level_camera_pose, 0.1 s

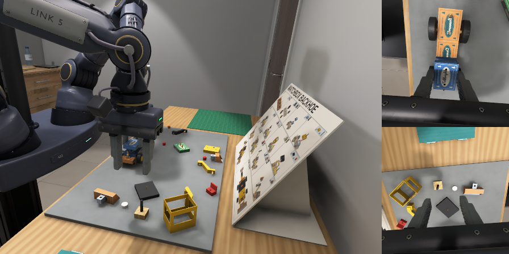R -102 240 405, 0 100 0, -98 -1 21, 51. L -157 296 638, 0 100 0, 98 0 -21, 40. Base. Camera 369, 2 35 94, 100 -7 0
R474560351500600500402499521051 L461574410500600500598500479040 B500500500

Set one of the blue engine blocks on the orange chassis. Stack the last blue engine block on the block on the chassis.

R475562351499600500403499523051 L461574410500600500598500479038
